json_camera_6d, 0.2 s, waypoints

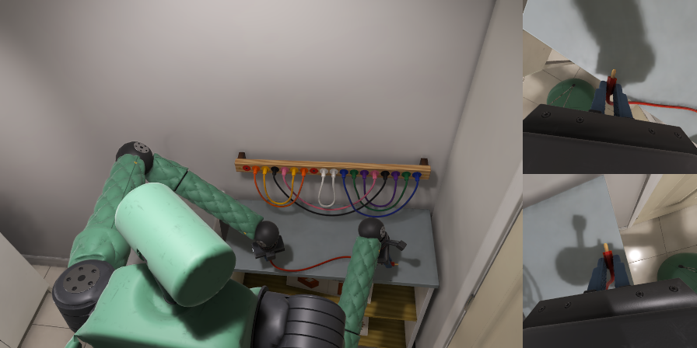R 466 325 1617, 45 65 61, -22 75 -63, 14. L 32 317 1682, 7 54 84, 96 -25 8, 14. Camera 1534, -11 -67 -73
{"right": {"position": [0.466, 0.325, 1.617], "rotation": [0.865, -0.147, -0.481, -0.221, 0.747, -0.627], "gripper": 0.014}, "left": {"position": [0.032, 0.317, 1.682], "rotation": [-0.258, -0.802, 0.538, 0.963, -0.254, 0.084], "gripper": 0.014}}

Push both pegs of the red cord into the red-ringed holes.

{"right": {"position": [0.433, 0.295, 1.609], "rotation": [0.886, -0.268, -0.379, -0.049, 0.758, -0.651], "gripper": 0.000}, "left": {"position": [0.017, 0.285, 1.669], "rotation": [-0.226, -0.810, 0.541, 0.971, -0.230, 0.062], "gripper": 0.000}}
